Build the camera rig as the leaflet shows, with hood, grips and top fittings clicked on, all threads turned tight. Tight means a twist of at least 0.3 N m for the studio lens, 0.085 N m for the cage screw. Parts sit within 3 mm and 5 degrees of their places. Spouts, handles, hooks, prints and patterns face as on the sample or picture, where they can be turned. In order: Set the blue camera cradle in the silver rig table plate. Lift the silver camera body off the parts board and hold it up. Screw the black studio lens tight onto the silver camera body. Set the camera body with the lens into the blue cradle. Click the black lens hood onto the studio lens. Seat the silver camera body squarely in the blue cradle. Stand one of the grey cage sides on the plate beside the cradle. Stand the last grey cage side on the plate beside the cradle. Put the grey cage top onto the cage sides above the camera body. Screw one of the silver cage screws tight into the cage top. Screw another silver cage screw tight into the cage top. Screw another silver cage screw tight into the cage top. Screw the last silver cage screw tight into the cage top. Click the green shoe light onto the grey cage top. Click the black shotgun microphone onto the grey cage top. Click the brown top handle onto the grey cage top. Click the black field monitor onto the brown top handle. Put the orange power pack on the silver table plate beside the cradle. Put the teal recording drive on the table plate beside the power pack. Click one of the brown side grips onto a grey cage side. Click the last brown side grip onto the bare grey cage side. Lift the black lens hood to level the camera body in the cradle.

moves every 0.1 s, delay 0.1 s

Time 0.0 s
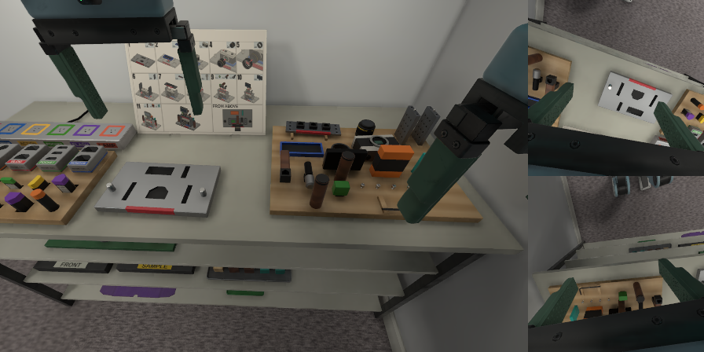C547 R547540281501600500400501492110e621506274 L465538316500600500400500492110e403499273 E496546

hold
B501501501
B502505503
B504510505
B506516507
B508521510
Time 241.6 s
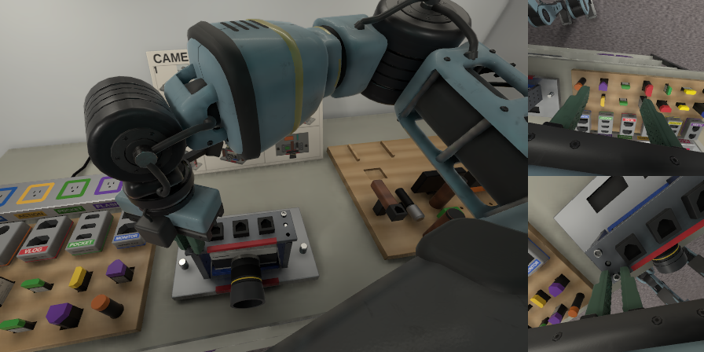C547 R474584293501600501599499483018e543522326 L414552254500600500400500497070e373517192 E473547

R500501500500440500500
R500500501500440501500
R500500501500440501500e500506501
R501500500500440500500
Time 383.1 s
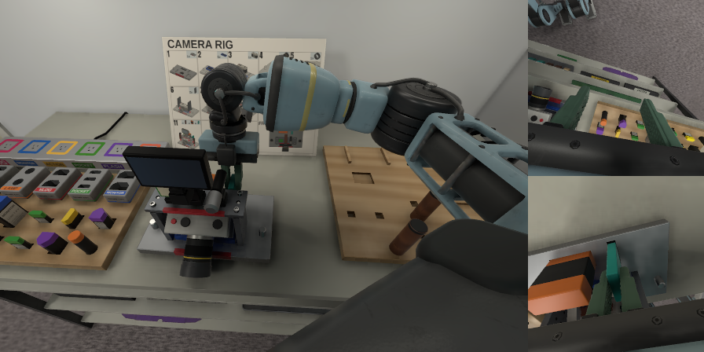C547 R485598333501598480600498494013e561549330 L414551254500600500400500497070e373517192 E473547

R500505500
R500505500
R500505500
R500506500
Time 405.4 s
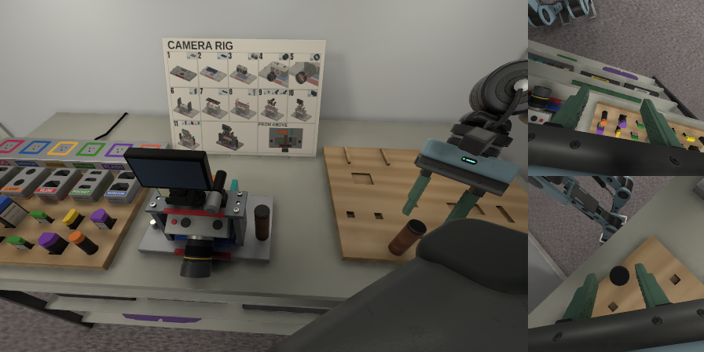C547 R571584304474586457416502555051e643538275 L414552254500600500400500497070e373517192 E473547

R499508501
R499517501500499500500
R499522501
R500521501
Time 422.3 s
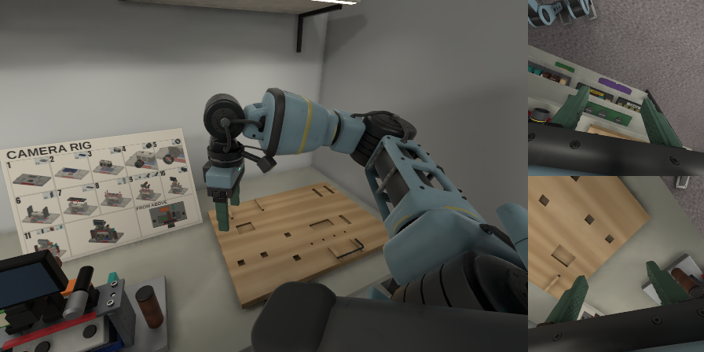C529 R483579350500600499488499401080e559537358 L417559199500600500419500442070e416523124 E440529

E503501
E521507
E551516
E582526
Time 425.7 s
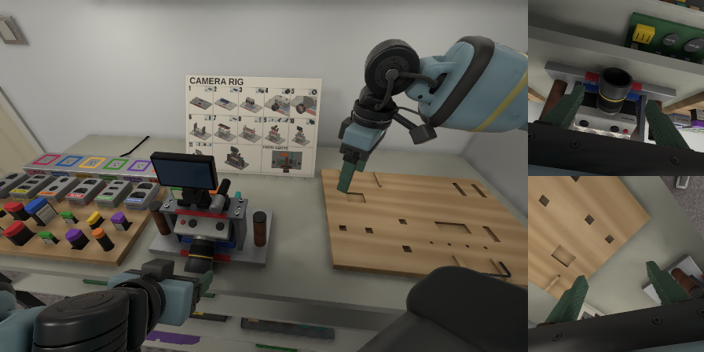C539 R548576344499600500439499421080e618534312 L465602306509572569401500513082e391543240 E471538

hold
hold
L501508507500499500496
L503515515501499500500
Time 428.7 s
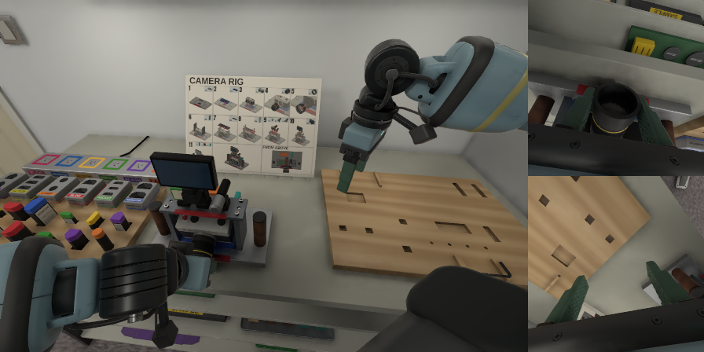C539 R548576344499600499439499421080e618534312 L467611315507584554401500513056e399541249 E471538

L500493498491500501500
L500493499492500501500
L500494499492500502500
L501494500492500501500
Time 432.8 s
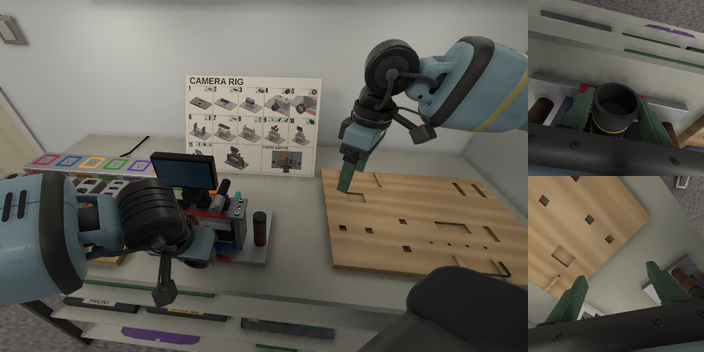C539 R548576344499600500439499421080e618534312 L467607316503595530401500513057e406536254 E471538

hold
L500500500500500500517
hold
hold
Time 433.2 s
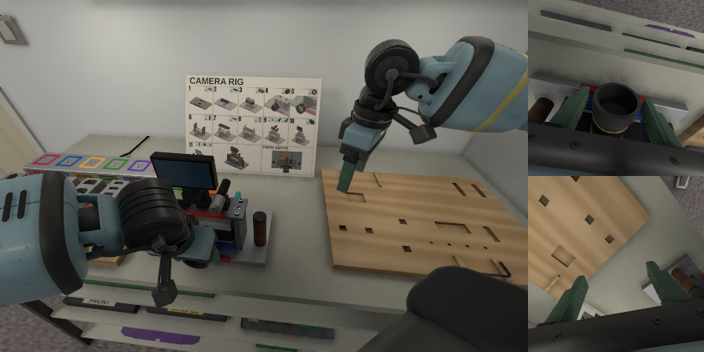C539 R548576344499600500439499421080e618534312 L467607316503595530401500513070e406536254 E471538

hold
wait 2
L499490493500500500506
L498478485
Re500500500 L495467474e486475484
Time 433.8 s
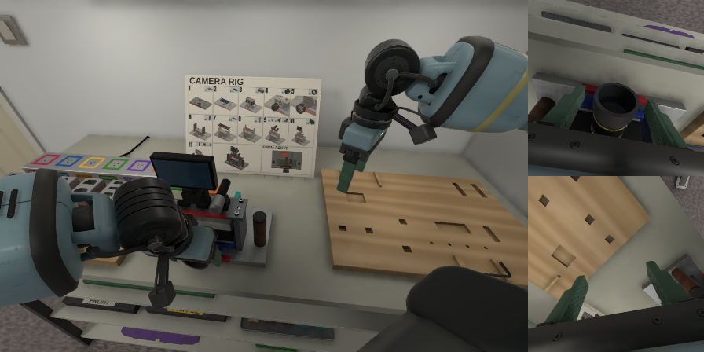C539 R548576344499600499439499421080e618534312 L467604314503595530401500513084e405535253 E471538

L491464466
L474468469
L456474477
L443480485
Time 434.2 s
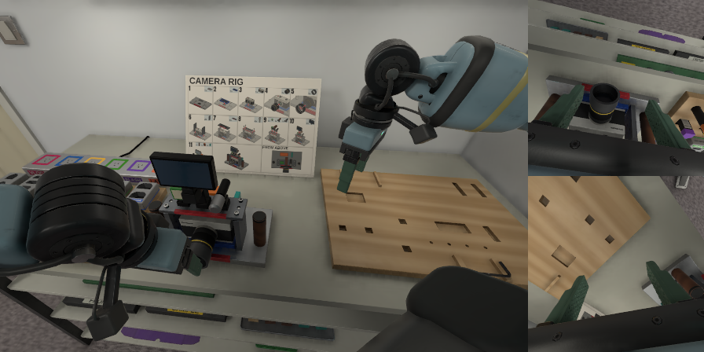C539 R548576344499600500439499421080e617533312 L459590302503595530401499513084e397525244 E471538

L439485490e468498455
L440487493e473500457
L444488495e479501462
L451489496
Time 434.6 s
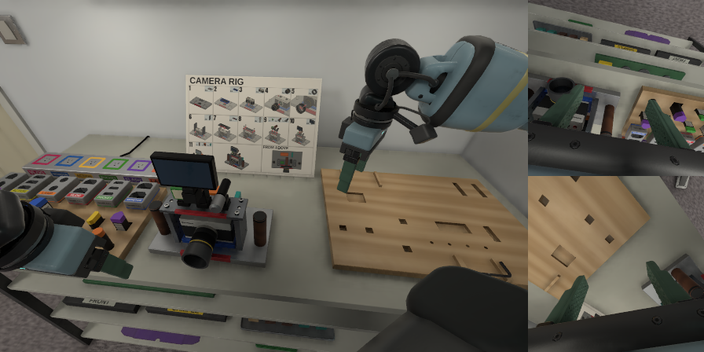C539 R548575344499600500439499421080e618534312 L434583298504595530401500513084e383524225 E471538

L460491496
L471494497
L479495498
L489498499
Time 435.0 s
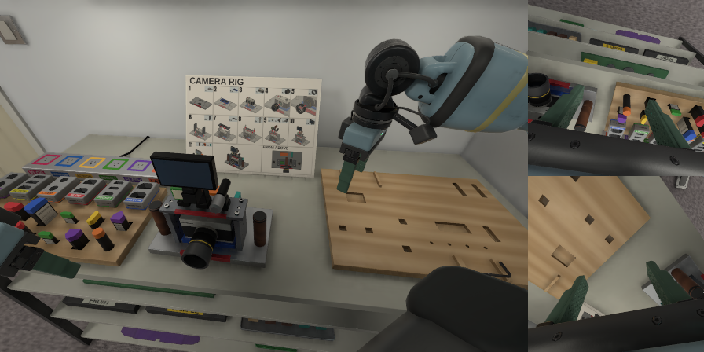C539 R548576344499600500439499421080e618534312 L418580296503596529401500512084e378526213 E471538

hold
L500500500
hold
hold
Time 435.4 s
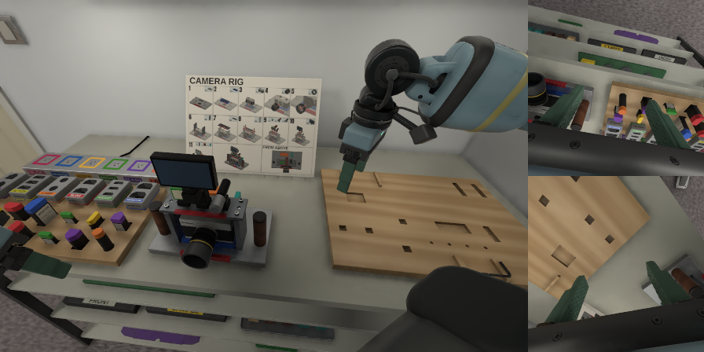C539 R548576344499600500439499421080e618533312 L416579296503596529401499512084e377526212 E471538

hold
hold
hold
hold
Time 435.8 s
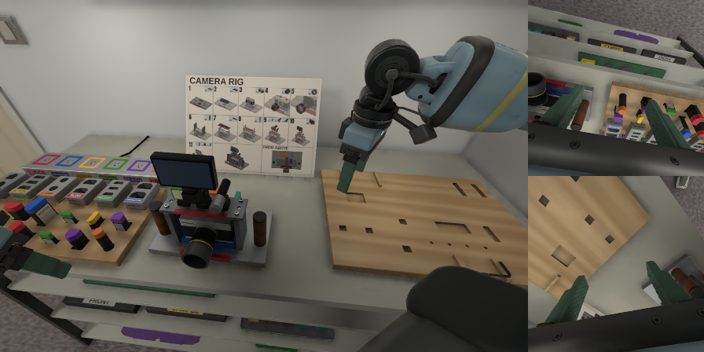C539 R548576344499600500439499421080e618533312 L416579296503596529401499512084e377526212 E471538

done
